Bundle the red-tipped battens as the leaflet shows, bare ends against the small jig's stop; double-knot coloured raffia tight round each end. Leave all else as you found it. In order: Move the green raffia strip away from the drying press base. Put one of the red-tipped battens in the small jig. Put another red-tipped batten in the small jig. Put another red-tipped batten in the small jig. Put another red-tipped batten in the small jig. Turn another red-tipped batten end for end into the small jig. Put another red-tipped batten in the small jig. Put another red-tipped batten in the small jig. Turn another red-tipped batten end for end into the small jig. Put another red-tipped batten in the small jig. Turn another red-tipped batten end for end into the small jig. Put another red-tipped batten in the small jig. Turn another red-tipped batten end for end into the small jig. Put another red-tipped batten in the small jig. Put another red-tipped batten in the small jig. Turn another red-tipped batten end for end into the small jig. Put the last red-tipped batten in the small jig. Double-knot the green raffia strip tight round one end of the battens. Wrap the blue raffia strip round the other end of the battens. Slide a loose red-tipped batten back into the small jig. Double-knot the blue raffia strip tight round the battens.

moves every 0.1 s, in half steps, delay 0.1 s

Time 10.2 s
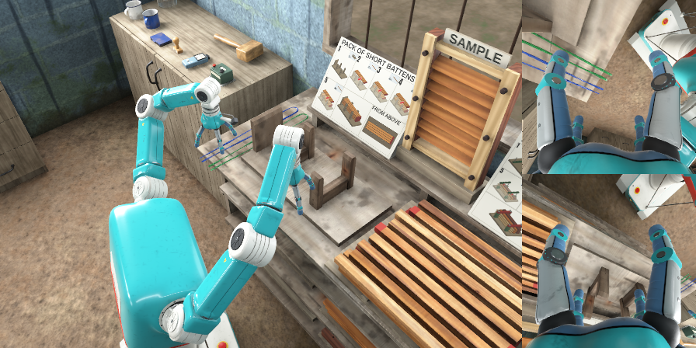C545 R506756486500600500464500593126t500427623i572500623m500572623r428500623e479737428 L441780578499600500537500407126t500573623i573500623m500427623r427500623e382760602

R497498499 L497498499
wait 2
R500498500e503494495 L500498500e496494501
Re504490492 Le494490500
Re503488491 Le492488501
Re503488491 Le492488501
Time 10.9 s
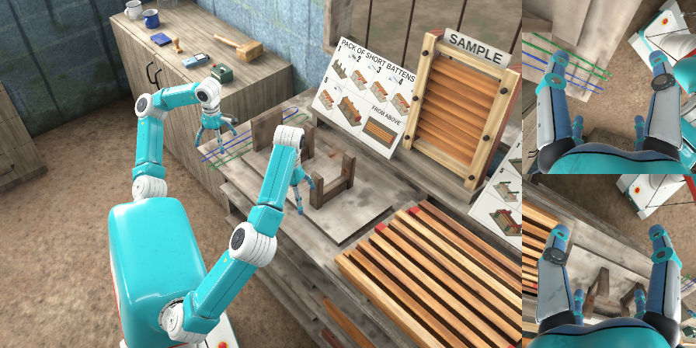C545 R506756486500600500464500593126t500427623i572500623m500572623r428500623e480736427 L441780578499600500537500407126t500573623i573500623m500427623r427500623e381759602

Re503484489 Le492486501
Re505480488 Le490482501
Re504478486 Le489478499
Re506478486 Le487476500
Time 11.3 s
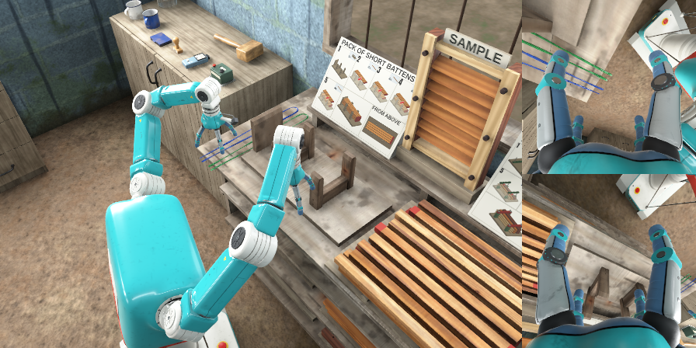C545 R506756486500600500464500593126t500427623i572500623m500572623r428500623e480732425 L441780579499600500537500407126t500573623i573500623m500427623r427500623e379755602

Re506476486 L500500500e487474500
Re504474486 Le487472500
R497500499e504472486 Le489470499
Re505470488 Le489468499
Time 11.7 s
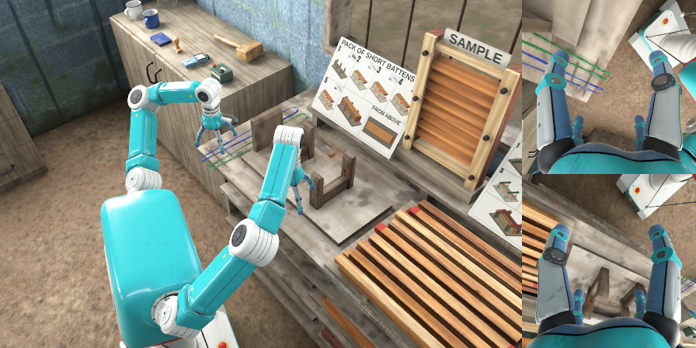C545 R506756486500600500464500593126t500427623i572500623m500572623r428500623e481727423 L441780579499600500537500407126t500573623i573500623m500427623r427500623e377749602

Re505470488 Le489468499
Re505472490 Le490468501
Re505472490 Le492468501
Re506470492 Le492466501
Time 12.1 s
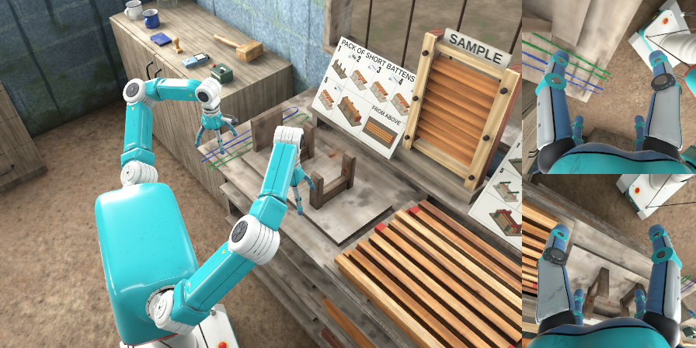C545 R506756486500600500464500593126t500427623i572500623m500572623r428500623e482720420 L441780579499600500537500407126t500573623i573500623m500427623r427500623e375742602

Re506470492 Le494464500
Re504468492 Le494464500
Re504470494 Le496464499
Re504470494 Le498464501
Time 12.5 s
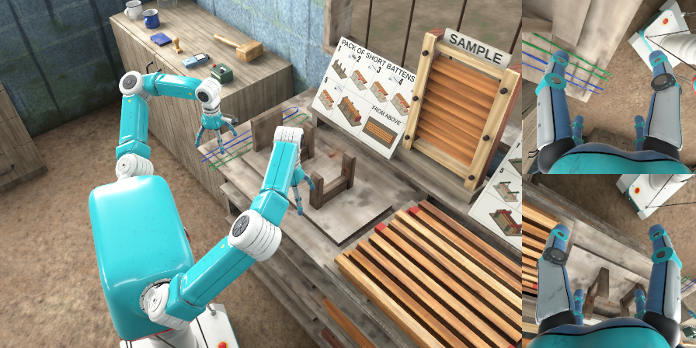C545 R506756486500600500464500593126t500427623i572500623m500572623r428500623e483714418 L441780578499600500537500407126t500573623i573500623m500427623r427500623e373735602

Re504470494 Le498464501
Re505470496 Le500464500
Re505470496 L500496500e500464500
Re505470496 Le502464499
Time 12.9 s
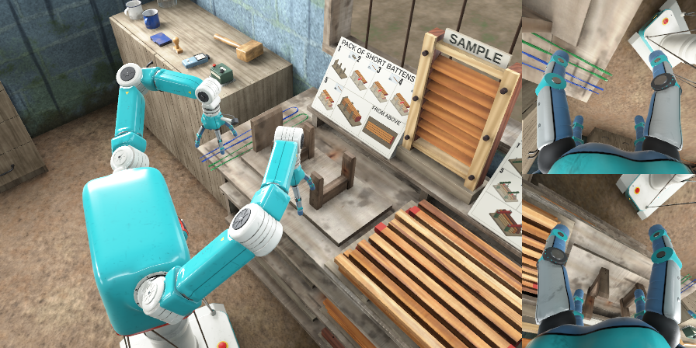C545 R506756486500600500464500593126t500427623i572500623m500572623r428500623e484707417 L441780578499600500537500407126t500573623i573500623m500427623r427500623e373727602

Re504470499 Le503464501
R497496499e504472499 Le503464501
Re504472499 Le503466501
Re506474500 Le504466501
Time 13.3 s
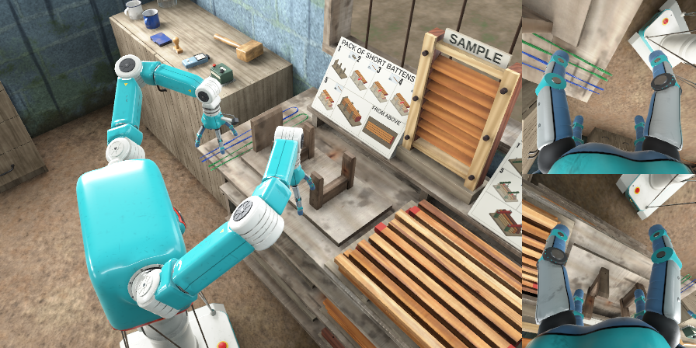C545 R506756486500600500464500593126t500427623i572500623m500572623r428500623e485700417 L441780578499600500537500407126t500573623i573500623m500427623r427500623e373719602

Re504472501 Le506466500
R500496500e504474501 Le507466502
Re505472503 Le507466502
Re505474503 Le509468501
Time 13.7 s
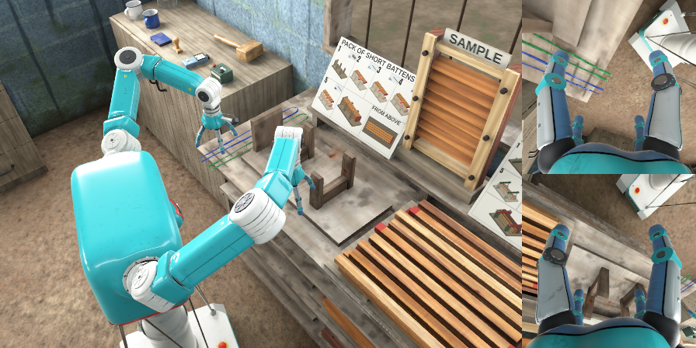C545 R506756486500600500464500593126t500427623i572500623m500572623r428500623e486694417 L441780578499600499537500407126t500573623i573500623m500427623r427500623e374711603

Re504480501 Le507476502
Re504486501 Le504482501
R497496499e503486501 L500494500e504484501
Re503488501 Le504484501
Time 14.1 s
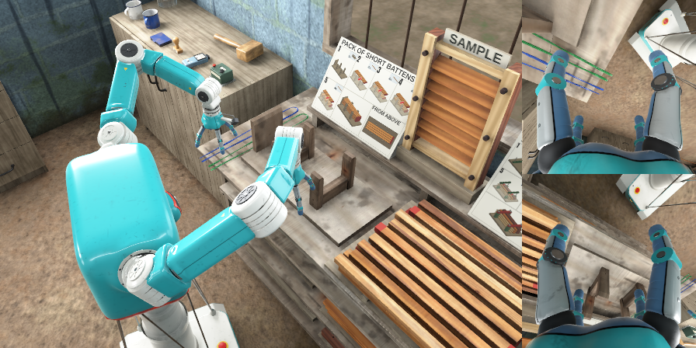C545 R506756486500600500464500593126t500427623i572500623m500572623r428500623e487690417 L441780578499600499537500407126t500573623i573500623m500427623r427500623e376705603

hold
Re501492502 Le503490501
R500494500
hold
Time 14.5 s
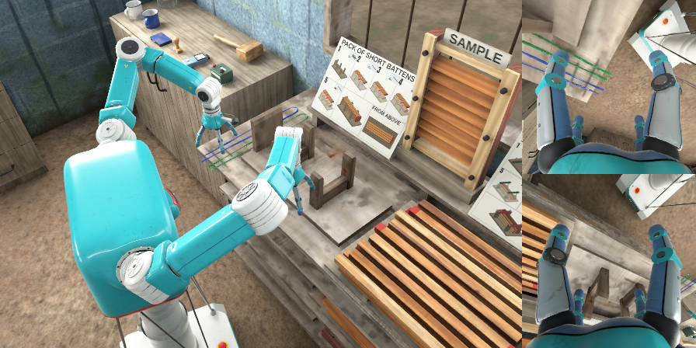C545 R506756486500600500464500593126t500427623i572500623m500572623r428500623e487688417 L441780578499600499537500407126t500573623i573500623m500427623r427500623e377703603

hold
R497496499
hold
hold
hold
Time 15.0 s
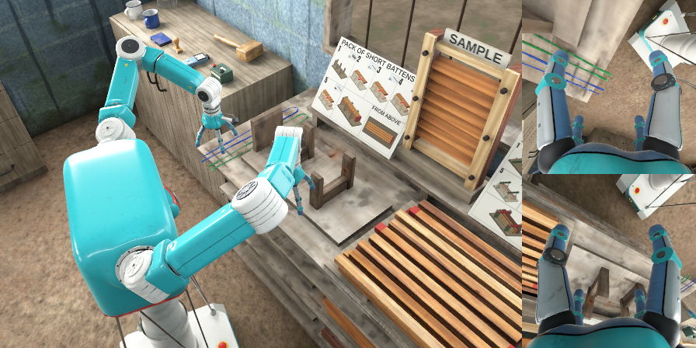C545 R506756486500600500464500593126t500427623i572500623m500572623r428500623e487687417 L441780578499600499537500407126t500573623i573500623m500427623r427500623e377703603

Li502500499r498500499
Li509500496r491500496
Li514500492r486500493
Li516500491r484500491
Li517500488r485500489
Lr489500491
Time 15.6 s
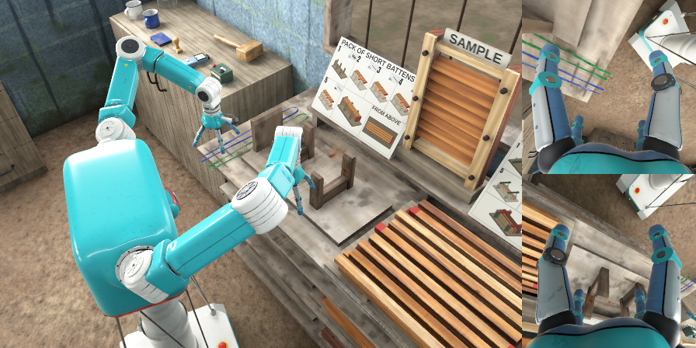C545 R506756486500600500464500593126t500427623i572500623m500572623r428500623e487687417 L441780578499600499537500407126t500573623i582500619m500427623r417500619e377703603

Li506500495
Li503500497
Lt500498500i502500498m500502500
L501498510502490499500t500490500m500510500
L508500525502476499500t500488500m500512500
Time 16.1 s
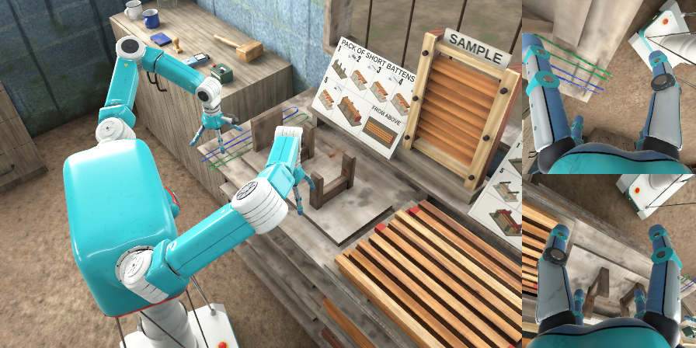C545 R506756486500600500464500593126t500427623i572500623m500572623r428500623e487687417 L441780578499600499537500407126t500573623i595500610m500427623r408500612e377703603

L512504536500470500500t500489500m500511500
L514512537499470498500t500492500m500511500
L512522532501476497500t500494500m500511500
L510532524502486499500t500495500m500511500
